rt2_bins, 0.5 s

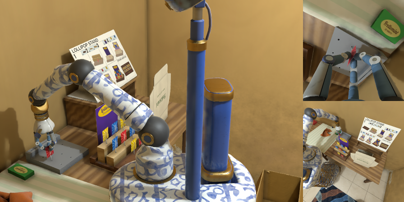R 534 -312 100, -6 -1 -100, 82 -57 -4, 6, tips 0 -15 146, 7 5 145, -8 5 144. Base. Camera 152 1219 1038, -5 -90 -43, -100 6 0

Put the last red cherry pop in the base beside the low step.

0 113 129 161 128 126 126 255 128 128 128 129 127 129 128 128 128 128 128 128
